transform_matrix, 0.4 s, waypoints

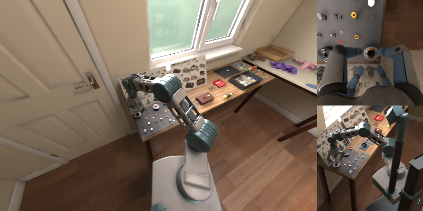R 527 327 835, -1 -1 -100, 32 95 -1, 63, tips 0 -41 157, 41 0 156, 0 40 157, -40 0 157. Base. Head -1 50. Camera 17 163 1496, 64 -1 -77, -1 -100 0
matrix: -0.949 0.317 -0.009 0.527 0.317 0.949 -0.008 0.327 0.006 -0.011 -1.000 0.835; gripper: 0.063; thumb: 0.000 -0.041 0.157; index: 0.041 0.000 0.156; middle: 0.000 0.040 0.157; ring: -0.040 0.000 0.157
base: 0.000 0.000 0.000
head: -0.011 0.874

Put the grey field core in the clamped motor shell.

matrix: -0.951 0.308 -0.007 0.525 0.308 0.951 -0.004 0.332 0.005 -0.006 -1.000 0.773; gripper: 0.070; thumb: 0.000 -0.045 0.157; index: 0.044 0.000 0.157; middle: 0.000 0.044 0.157; ring: -0.044 0.000 0.157
